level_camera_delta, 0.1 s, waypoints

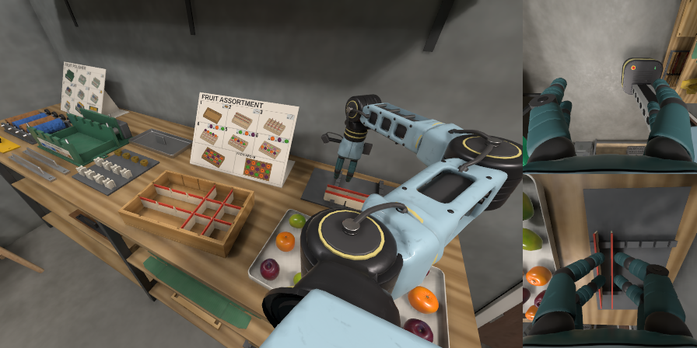R 266 441 567, -1 100 -1, 42 1 91, 12, tips 19 -14 131, 19 14 131, -19 14 131, -19 -14 131. L -417 261 -302, 0 100 0, 46 0 89, 112, tips 19 66 131, 19 -66 131, -19 -66 131, -19 66 131. Base. Head -62 38. Camera 558, 0 61 79, 100 0 0

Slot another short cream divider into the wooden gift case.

R510510501500499500500i500500500m500500500r500500500 L499500500 B500500500 E501500
